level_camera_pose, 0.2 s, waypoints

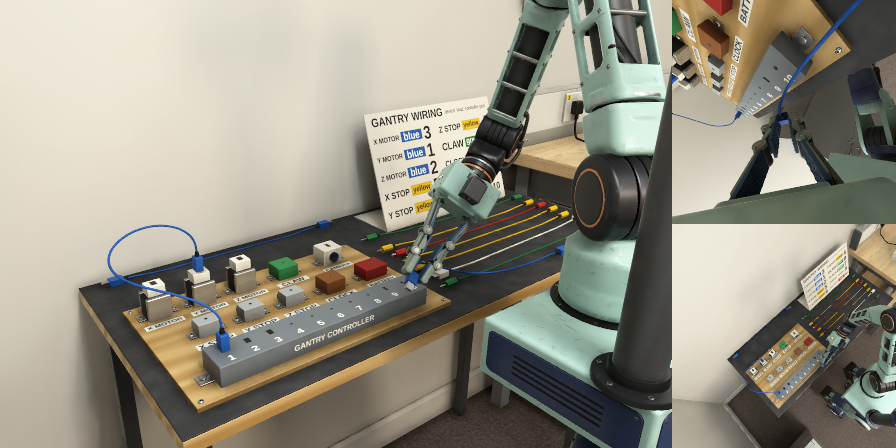R 133 414 846, -54 65 -54, 81 57 -12, 16. Base. Camera 514, 0 37 93, 100 1 0
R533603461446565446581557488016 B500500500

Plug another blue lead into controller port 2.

R512602447451570448559571539000
